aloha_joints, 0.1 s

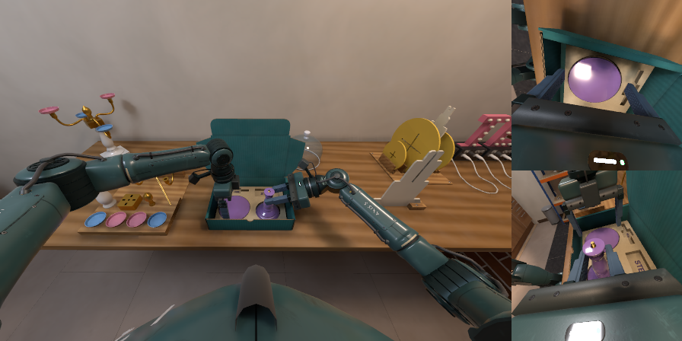R joints 32 32 -39 91 -77 62 -67, 474 -41 96, 4 93 -38, 100 -4 0, 32. L joints 77 27 -91 88 78 -82 -27, 487 96 54, 1 -1 -100, 100 1 1, 110. Torso joints 410. Base. Head 0 41. Camera 113 0 525, 75 0 -66, 0 -100 0
[1.347, 0.471, -1.583, 1.543, 1.368, -1.437, -0.479, 1.00, 0.565, 0.563, -0.676, 1.580, -1.335, 1.080, -1.174, 0.29, 0.410, 0.000, 0.000, 0.000, 0.001, 0.720]

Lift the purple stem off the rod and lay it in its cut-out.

[1.389, 0.511, -1.547, 1.589, 1.407, -1.489, -0.479, 1.00, 0.566, 0.563, -0.677, 1.581, -1.336, 1.080, -1.173, 0.25, 0.410, 0.000, 0.000, 0.000, 0.002, 0.720]
